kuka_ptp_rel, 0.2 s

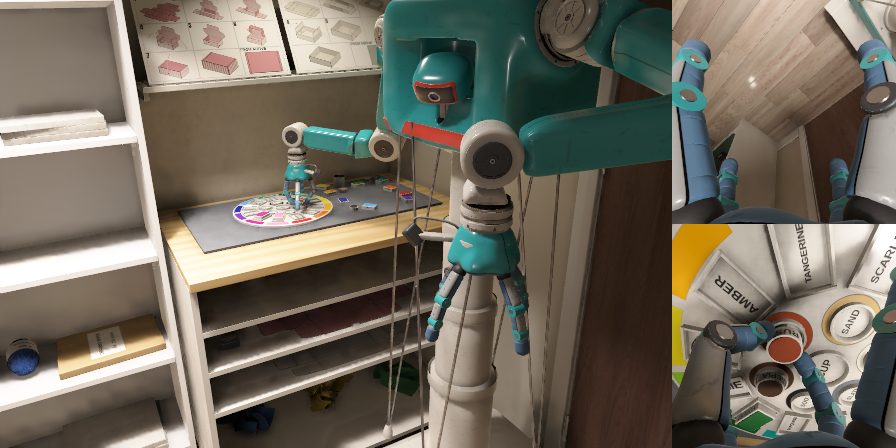R joints -11 17 45 92 20 -97 -18, 176 -607 39, 0 0 -100, 89 -46 0, 25, tips 0 -19 123, 93 0 111, 0 20 123, -90 0 114. L joints 19 77 -35 116 -107 80 -51, 344 423 198, 0 0 -100, 0 -100 0, 126, tips 0 73 123, 73 0 123, 0 -73 123, -73 0 123. Torso joints 618. Base. Camera 753 869 550, -40 -85 -35, -90 44 -4

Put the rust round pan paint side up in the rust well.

R: PTP_REL {A1 0.15, A2 -0.02, A3 -0.13, A4 -0.52, A5 -0.13, A6 0.44, A7 -0.02}
R: GRIP(9.5)
